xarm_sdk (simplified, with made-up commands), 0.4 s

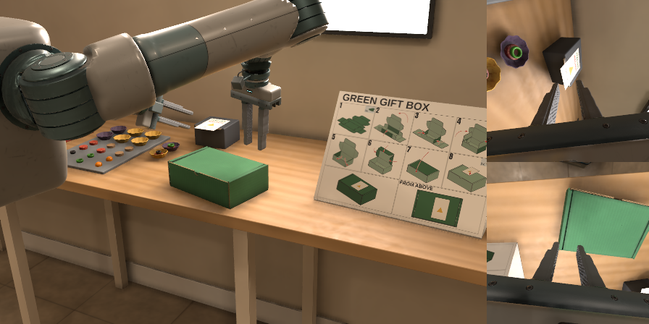R 682 -53 152, 7 11 -99, -6 99 11, 36. L 769 327 119, 87 -17 -46, 48 14 87, 35. Base. Camera -304 -971 633, 66 65 -37, 69 -72 -3
right.set_servo_cartesian([682.1, -53.0, 151.5, 173.8, 4.5, -177.0])
right.set_gripper_position(242)
left.set_servo_cartesian([768.5, 327.1, 119.0, 117.8, 11.4, 85.3])
left.set_gripper_position(233)
base.move(0.0, 0.0, 0.0)

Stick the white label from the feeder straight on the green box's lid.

right.set_servo_cartesian([683.1, -53.2, 150.8, 173.8, 4.5, -177.0])
left.set_servo_cartesian([813.4, 318.5, 94.1, 117.8, 11.5, 85.3])
left.set_gripper_position(213)
